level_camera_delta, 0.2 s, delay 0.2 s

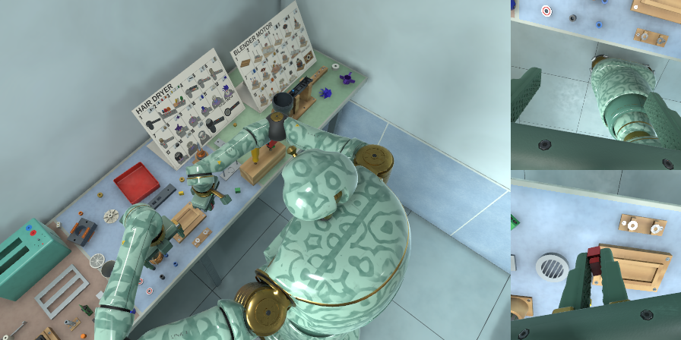R -197 1095 504, -1 100 0, -33 0 -94, 12. L -295 978 312, 0 100 0, 65 0 76, 110. Base. Camera 2029, -3 86 50, 100 4 0

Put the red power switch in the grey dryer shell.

R515390523501494499497 L500500500500500500500 B500500500
